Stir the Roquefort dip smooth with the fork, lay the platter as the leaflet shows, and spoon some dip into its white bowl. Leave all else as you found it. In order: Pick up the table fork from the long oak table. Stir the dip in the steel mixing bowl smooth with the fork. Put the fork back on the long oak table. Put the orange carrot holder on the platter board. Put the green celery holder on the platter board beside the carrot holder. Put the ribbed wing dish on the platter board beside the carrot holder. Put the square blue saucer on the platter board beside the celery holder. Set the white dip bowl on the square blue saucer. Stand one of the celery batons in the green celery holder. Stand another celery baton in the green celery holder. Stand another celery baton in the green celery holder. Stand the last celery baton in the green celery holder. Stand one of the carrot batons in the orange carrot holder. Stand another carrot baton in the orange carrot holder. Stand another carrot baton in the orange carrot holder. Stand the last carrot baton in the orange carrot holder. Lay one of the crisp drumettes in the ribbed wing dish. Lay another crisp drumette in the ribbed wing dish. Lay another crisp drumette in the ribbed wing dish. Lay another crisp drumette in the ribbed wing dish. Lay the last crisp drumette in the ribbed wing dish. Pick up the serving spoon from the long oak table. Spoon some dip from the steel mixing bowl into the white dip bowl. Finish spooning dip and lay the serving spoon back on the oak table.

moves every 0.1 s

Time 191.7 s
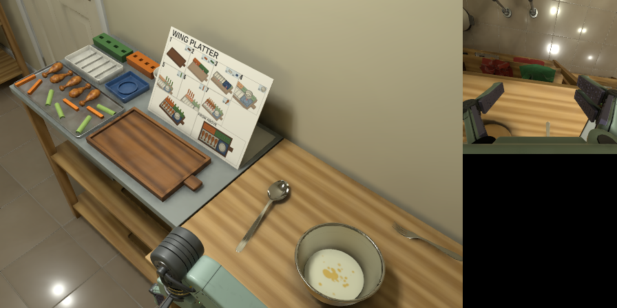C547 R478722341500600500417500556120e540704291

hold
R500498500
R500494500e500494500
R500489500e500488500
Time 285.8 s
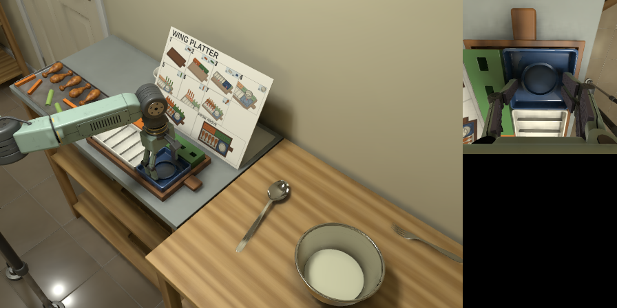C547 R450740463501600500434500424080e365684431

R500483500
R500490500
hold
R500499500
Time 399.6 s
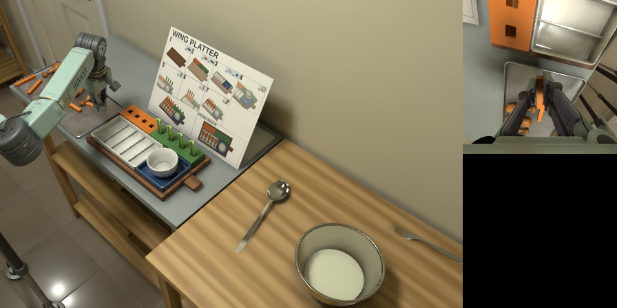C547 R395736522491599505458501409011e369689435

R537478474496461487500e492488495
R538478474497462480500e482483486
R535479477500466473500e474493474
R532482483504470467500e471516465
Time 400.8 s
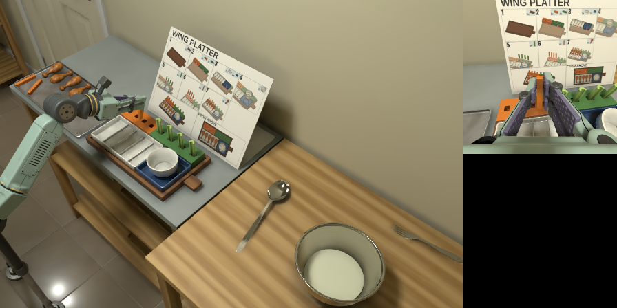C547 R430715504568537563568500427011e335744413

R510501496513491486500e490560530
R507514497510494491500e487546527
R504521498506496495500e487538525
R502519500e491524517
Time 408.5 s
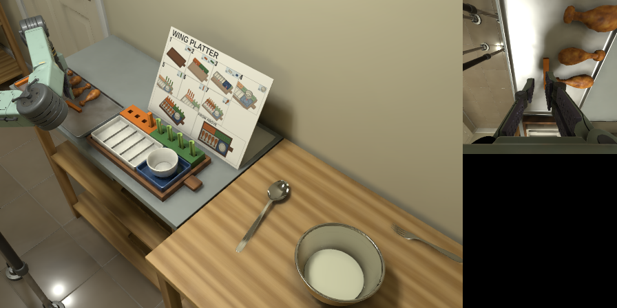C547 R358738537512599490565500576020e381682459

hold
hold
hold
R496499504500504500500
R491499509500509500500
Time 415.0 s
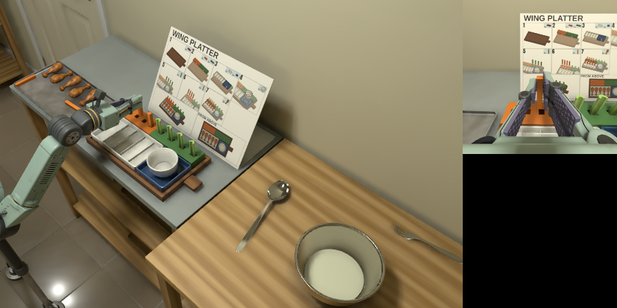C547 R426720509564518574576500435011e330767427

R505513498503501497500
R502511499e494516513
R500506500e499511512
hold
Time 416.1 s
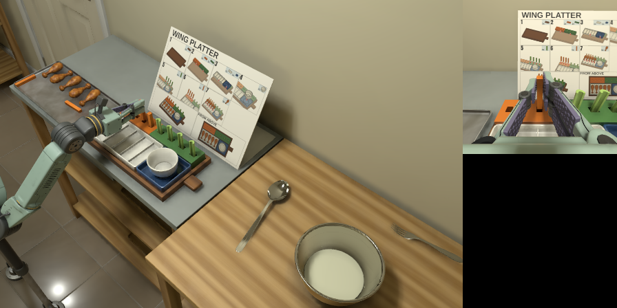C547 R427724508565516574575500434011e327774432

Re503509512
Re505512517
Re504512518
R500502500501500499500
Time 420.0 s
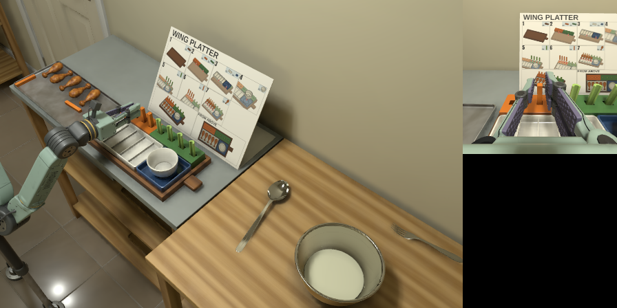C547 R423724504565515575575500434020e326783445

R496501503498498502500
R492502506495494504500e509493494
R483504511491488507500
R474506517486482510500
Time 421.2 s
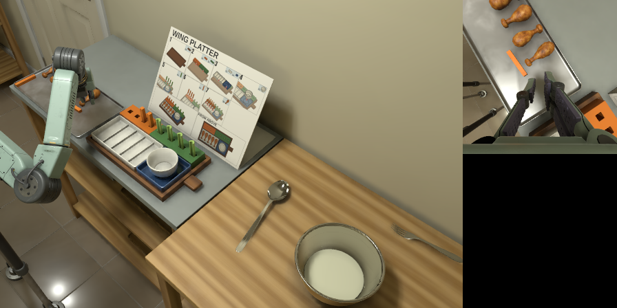C547 R378734531489593536594499534016e368733435

R458508525473470489500e540426535
R461508523476472488500
R468506519481477488500e522432541
R474505516486480489500e511434536
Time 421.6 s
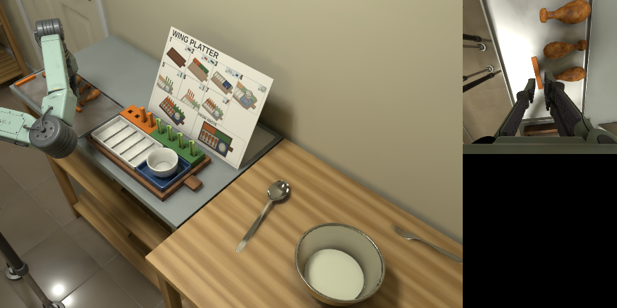C547 R362737540500600500574500567016e383704453

R481504512490485491500e503443528
R485503510493489493500e499455524
R490502507496493495500e496467516
R493501504498495497500e496478510
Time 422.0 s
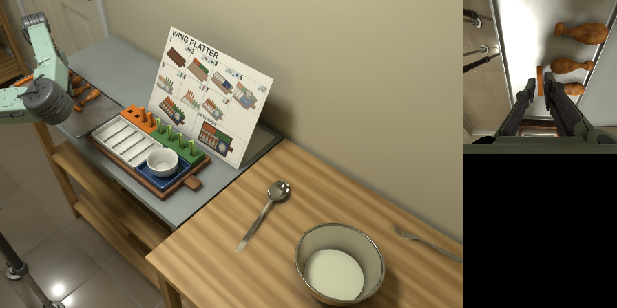C547 R356738543511599491563500578016e383682464

R496500502499497498500e498489505
hold
R500500501
hold
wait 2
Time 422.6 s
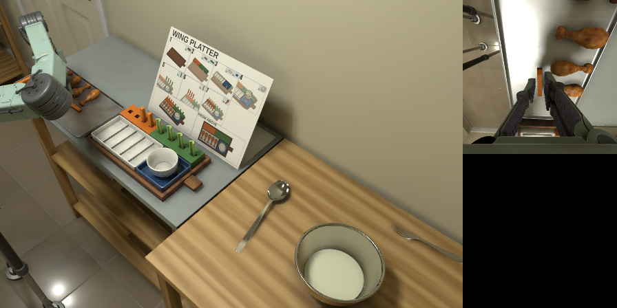C547 R356738544512599490562500579016e382680466

hold
R500506500500500500503
R500512500500500500503
R500518500
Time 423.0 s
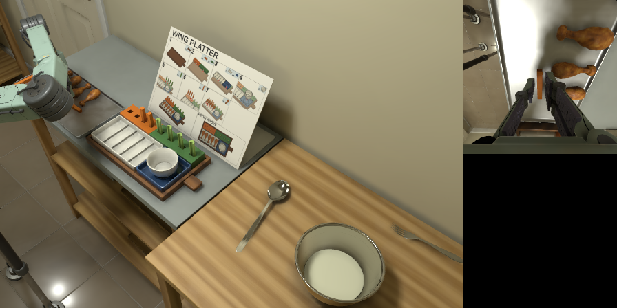C547 R356741544512599490562500579019e382681466

R500521500
R500518500
R500511500
R500505500
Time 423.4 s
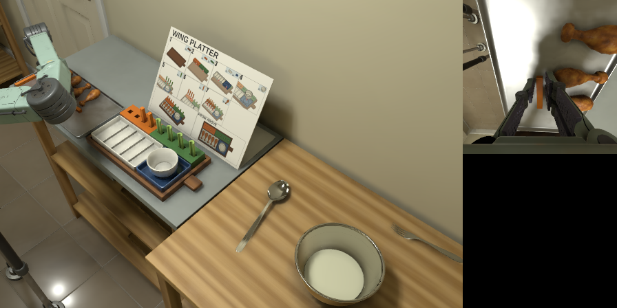C547 R356748544512599490562500579019e384684466

hold
R500500500
hold
R500500500500500500488
hold
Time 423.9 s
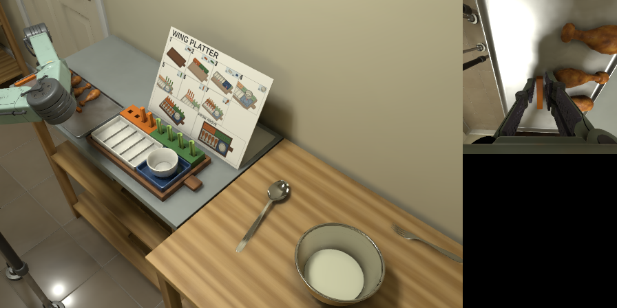C547 R356748544512599491562500579019e384684466

hold
hold
hold
hold
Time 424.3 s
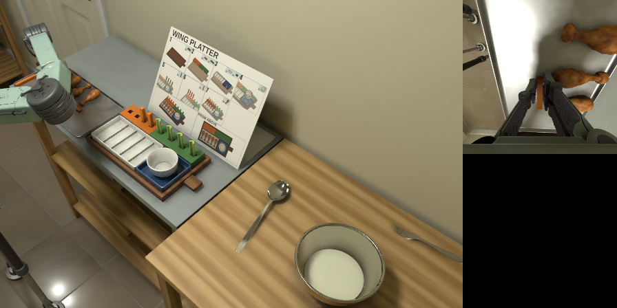C547 R356748544512599491562500579011e384684466

hold
hold
Re502506501
Re506519503
Re508529505
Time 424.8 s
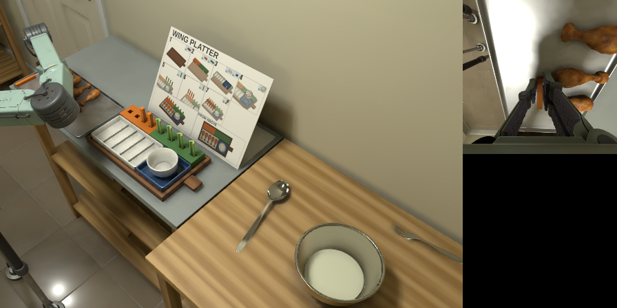C547 R356748544512599491562500579011e385688467

Re508532506
Re507532507
Re506533508
R500492500e504525510
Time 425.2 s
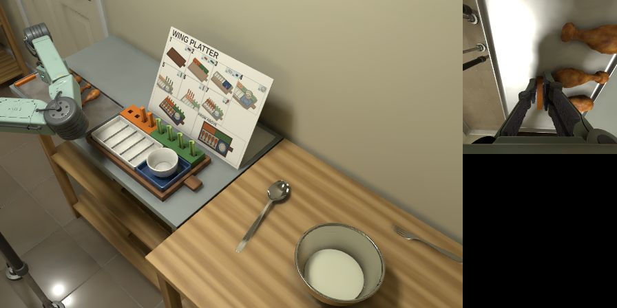C547 R356748544512599491562500579011e388702469

R501480499500501500500e502509506
R509476495504508505500
R520478490510516511500
R531481485517523515500
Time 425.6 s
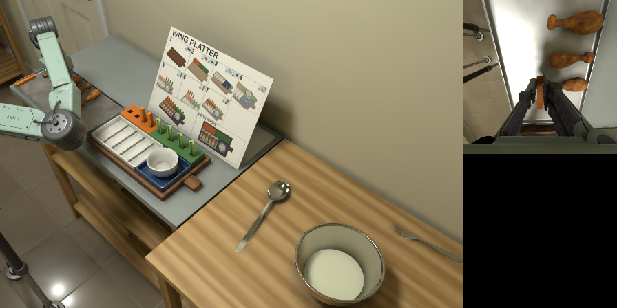C547 R361738541501600500573500568011e386707463

R539481481523529517500
R544481479528533516500
R547480479531535514500
R547481480532534509500
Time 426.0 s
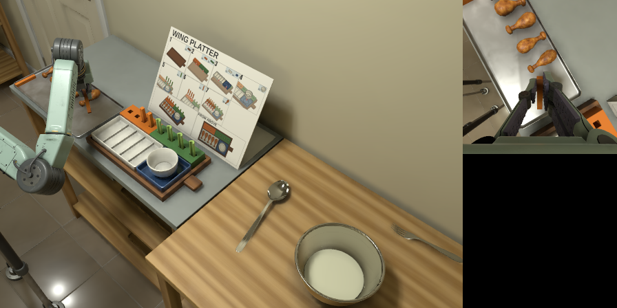C547 R380730533488589544597500525011e372726437

R548480479533535505500
R549479478534535500500
R548480478533534496500
R547480478532534492500
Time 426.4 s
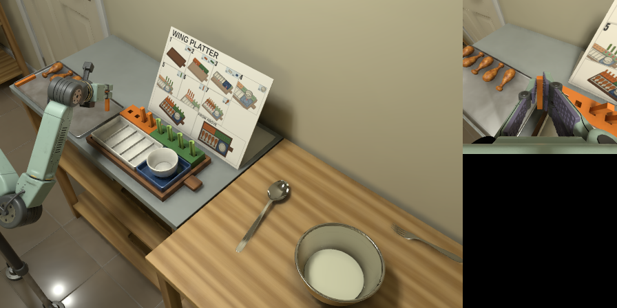C547 R401721523521557580597500474011e352750427

R543481480528531489500
R538484482523527488500
R531488486519523488500
R523500490513517490500
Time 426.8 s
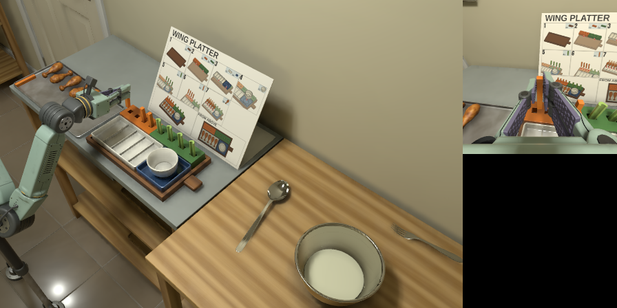C547 R417715516558524578580501441011e337770434

R515513494509512493500
R508520498505507496500
R503519500
R500512500
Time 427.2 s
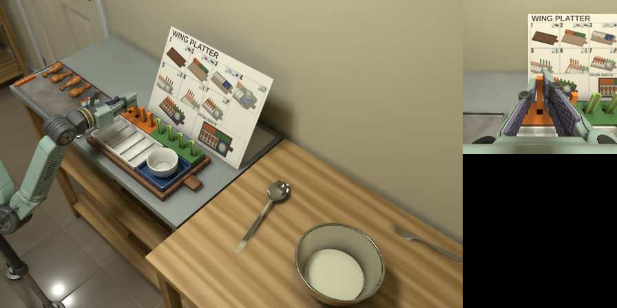C547 R420722514565515574575501434011e328782445

R500507501
R500503501
hold
hold
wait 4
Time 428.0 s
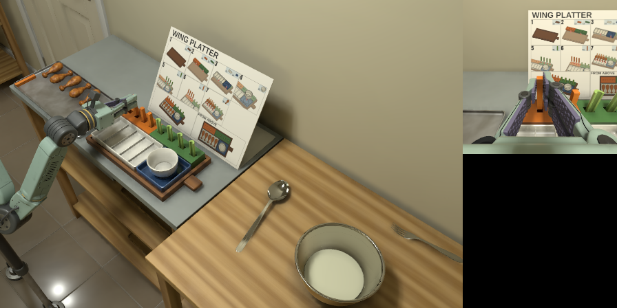C547 R420723514565516574575500434011e328783446

R500501499500500499500
R500502499501500499500
R500503499
R501503500
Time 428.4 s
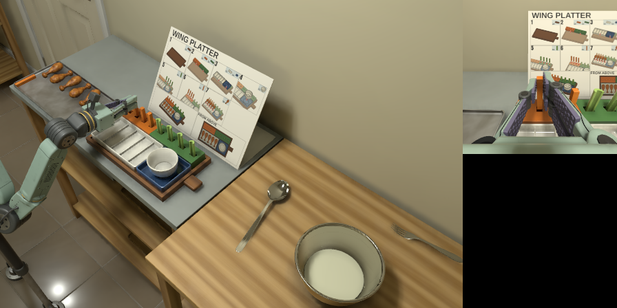C547 R420724514565515574575500434011e326785447

R501504500
R500504500
R500504500
R500504500
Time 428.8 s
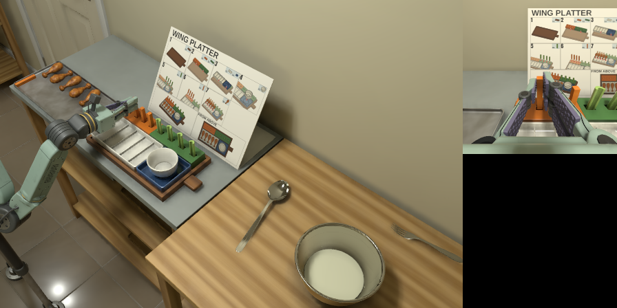C547 R420726514565515574575500434011e325786448

R500506500
R500506500
R500506500
R500506499
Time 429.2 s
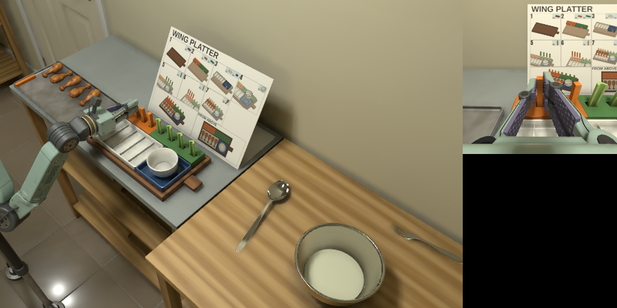C547 R420729514565515574575500434011e324787450

R500506500
R500506500
R500505500
R500504500
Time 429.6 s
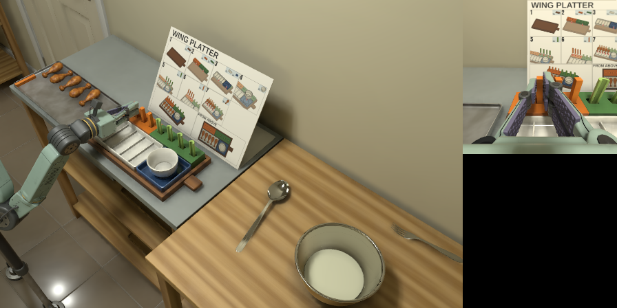C547 R420731514565515574575500434011e322789453

hold
R500501500
hold
hold
R500500500500500500510
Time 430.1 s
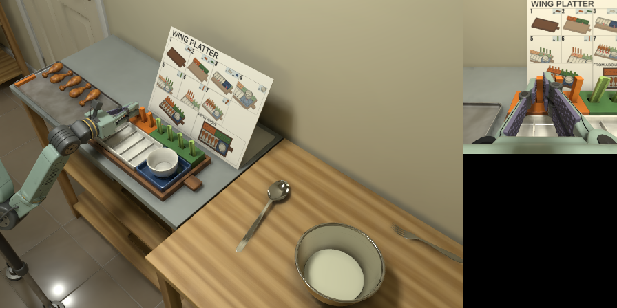C547 R420731514565515574575500434011e321789453

R500500500500500500509
hold
hold
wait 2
R499498499
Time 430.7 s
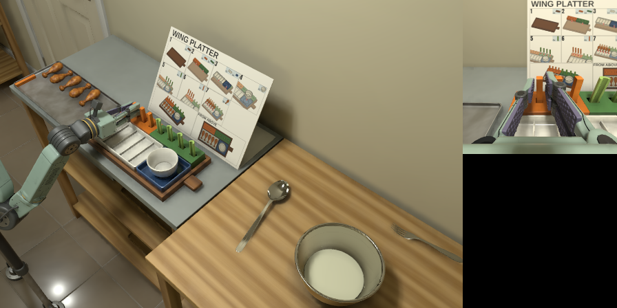C547 R420731514565515574575500434020e321789453

R497494497
R495489494
R493484492
R492484492
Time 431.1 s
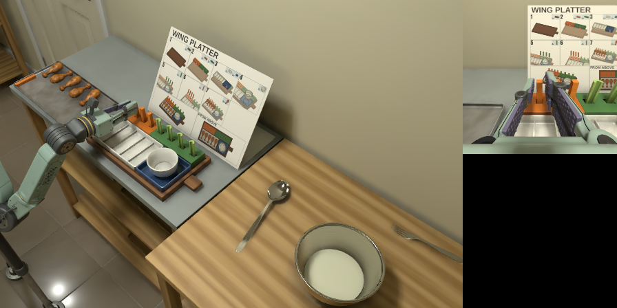C547 R418727512565515574575500434020e323787450

R494488494
R497493496
hold
hold
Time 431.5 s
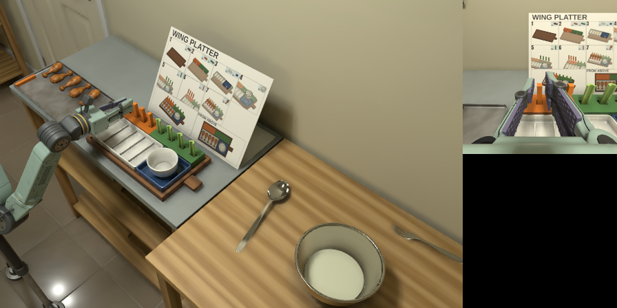C547 R417723510565515574575500434020e324785447

hold
R496501505497500502497
R489502512493499506500e514490490
R479503524487497513500
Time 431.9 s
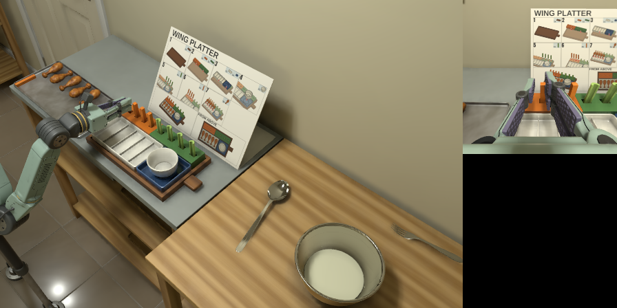C547 R414724512564521574576500434017e326784445

R471505534482497519500
R464506540478497523500
R460506543476496525500
R458506545475496527500
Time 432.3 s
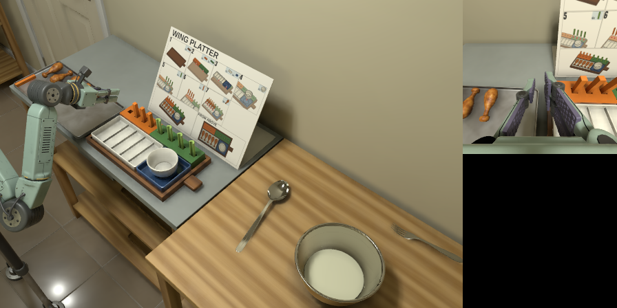C547 R400726528548560564578505438017e352758433

R455506548473497530500
R451505547475497528500e567408542
R450504542479498524500e544409538
R445504538483498522500e530423539
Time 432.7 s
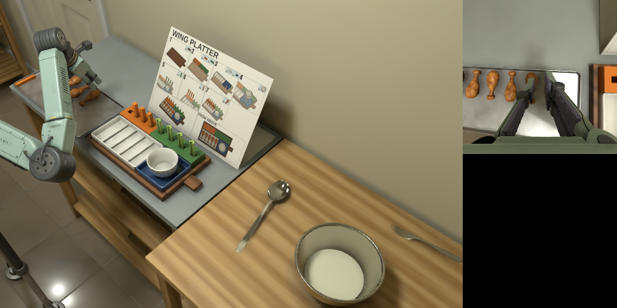C547 R379729547516592536577512437017e380719448

R441504535487499519500
R437505532491499515500
R435505529494499512500
R433505526497499510500
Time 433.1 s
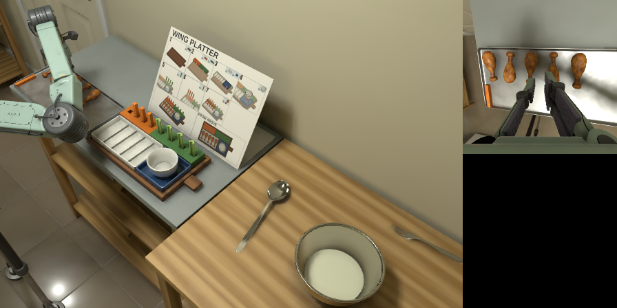C547 R353730561495598520575517436017e388703470

R433504524498500508500
R434504522499500507500
R434504521500499507500e500491553
R440505519501499506500e498496550
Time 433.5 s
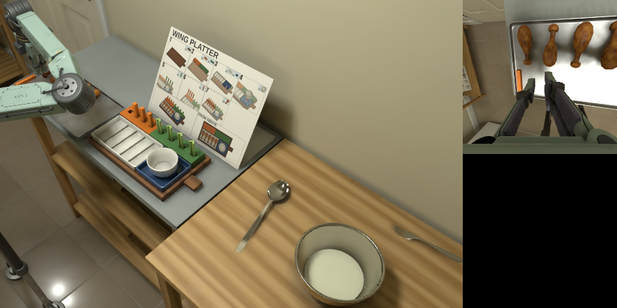C547 R325732570486598517573522435017e389696492

R450506516501500505500e496496542
R468509511500500504500
R482513506
R493512503
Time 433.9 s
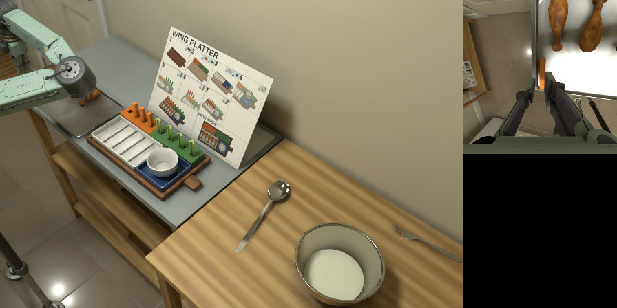C547 R310736574482597516572524435017e387694506

R498507501501500502500
R500504501
hold
R500500500
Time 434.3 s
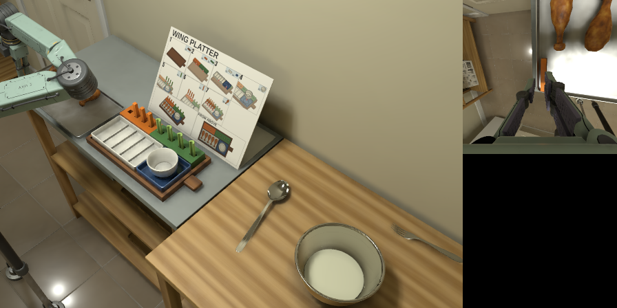C547 R309738574481597517572526435017e388696506

hold
hold
R500501500
R500506500
R500512500
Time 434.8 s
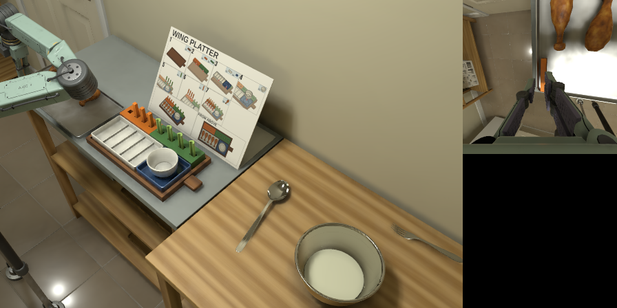C547 R309739574481597517572526435017e388697505

R500518500500501500500
R499521500
R499517500
R500510500
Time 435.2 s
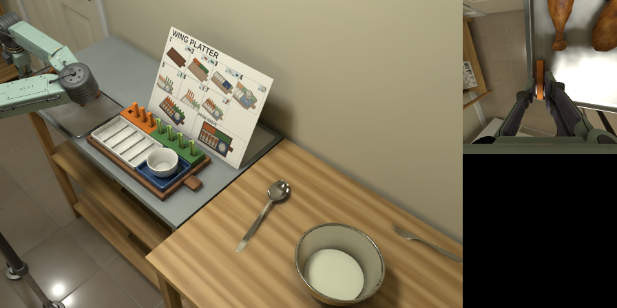C547 R309747574481597517571526435017e388700505

R500505500
hold
R502501498
R505501495
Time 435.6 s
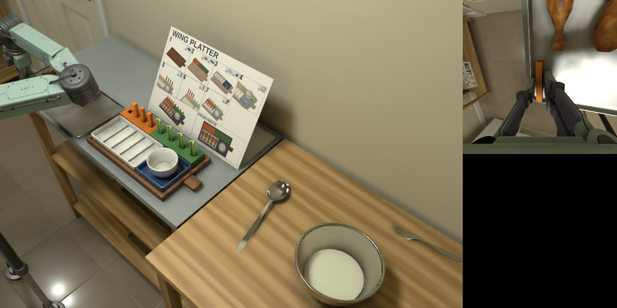C547 R309748574481597518571526435018e388701505

R507501494499501499500
R506500495498500499500
R502500497495500498500
R499500500491500498500
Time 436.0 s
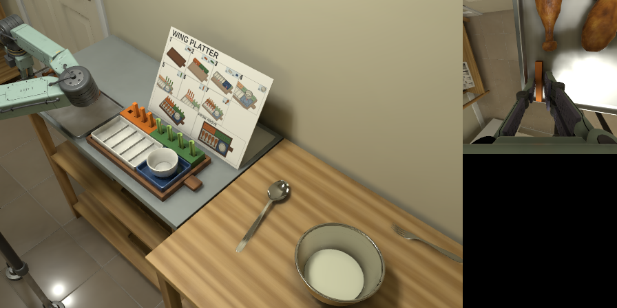C547 R311748572482597514571523434017e389700503

R498500502488499497500
R498500502487499496500
R497500501488499496500
R498500501489499497500
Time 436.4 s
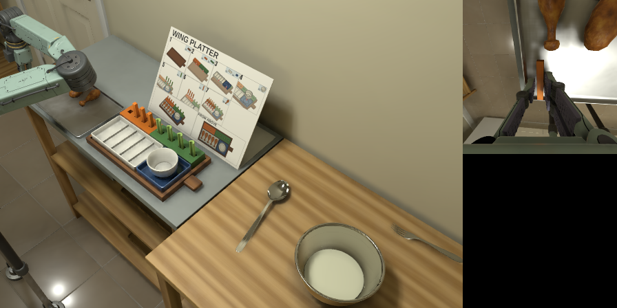C547 R310748573487599497573507432017e385694515

R502500505492499498500
R507500508496499499500
R510501510
R511501512
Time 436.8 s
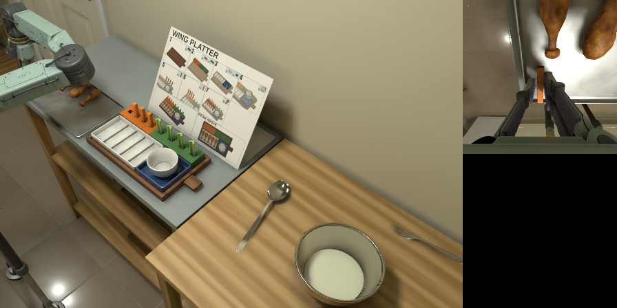C547 R312748576489599489574500432017e383693519

R509501510
R505500506
R503500503
hold
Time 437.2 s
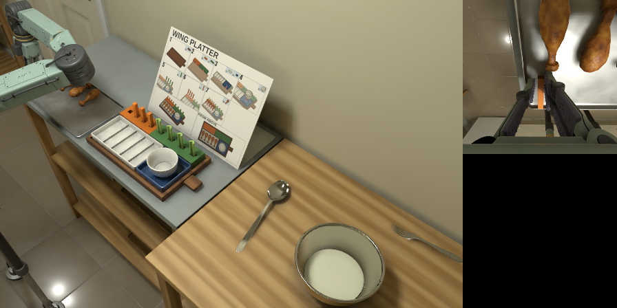C547 R315748579489599489574501433017e383693520

hold
hold
R500500500500500500490
hold
hold
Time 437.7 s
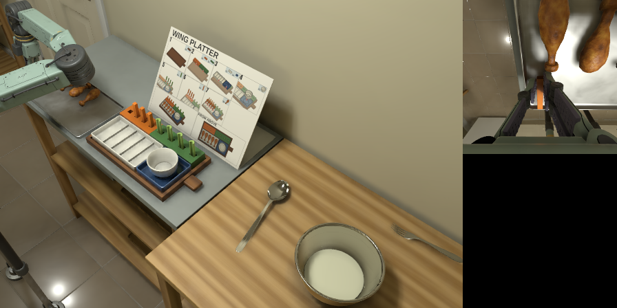C547 R315748579489599489574501433012e383693520

hold
hold
hold
hold
hold
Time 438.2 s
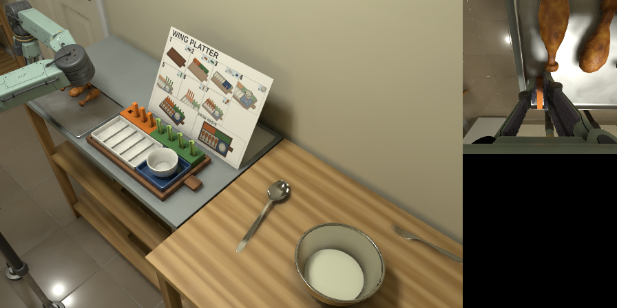C547 R315748579489599489574501433011e383693520

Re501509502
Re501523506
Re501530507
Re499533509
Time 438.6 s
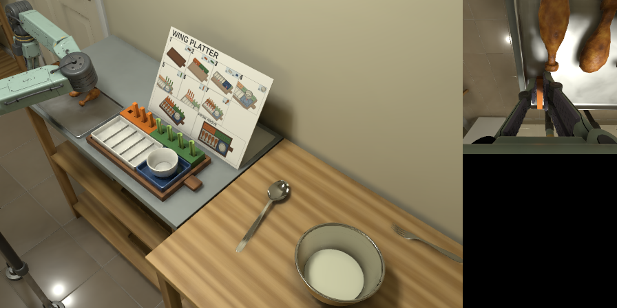C547 R315748579489599489574501433011e384701521

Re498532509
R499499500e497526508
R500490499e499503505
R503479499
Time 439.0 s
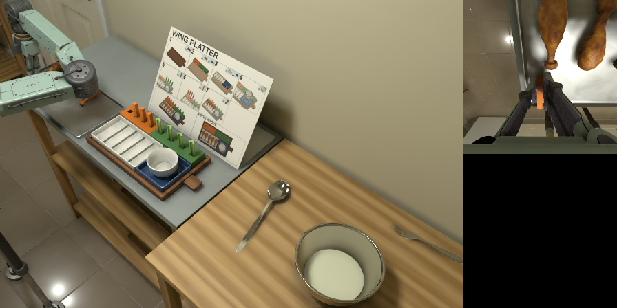C547 R315745579489599489574500433011e383710524

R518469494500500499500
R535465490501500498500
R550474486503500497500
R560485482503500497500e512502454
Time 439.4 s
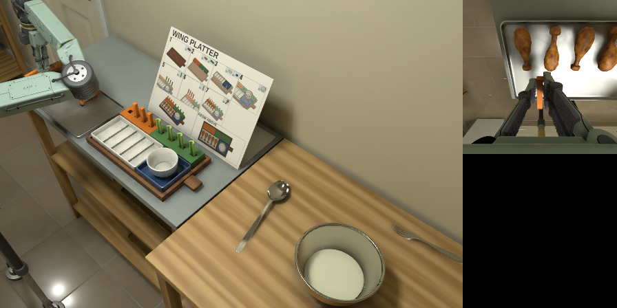C547 R332733574492599492574501433012e386703514

R564492480503500496500e510508452
R565493480504500495500
R564492479505500494500
R562491477507499492500
